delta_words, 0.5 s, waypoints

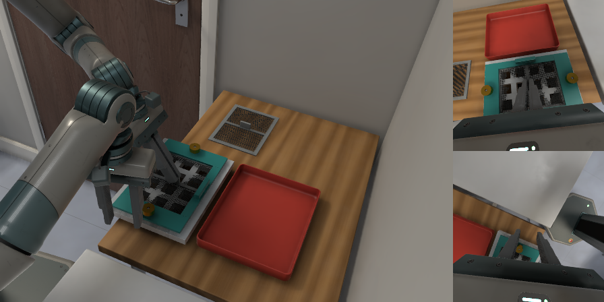R -156 642 521, 0 100 0, -99 0 12, 45. L -82 705 703, 48 85 -21, -40 0 -92, 5. Base. Camera 1515, 4 66 75, 100 -6 0

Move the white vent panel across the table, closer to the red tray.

R right 0 L left 1 down 15 tipaway 0 open 27 B500500500
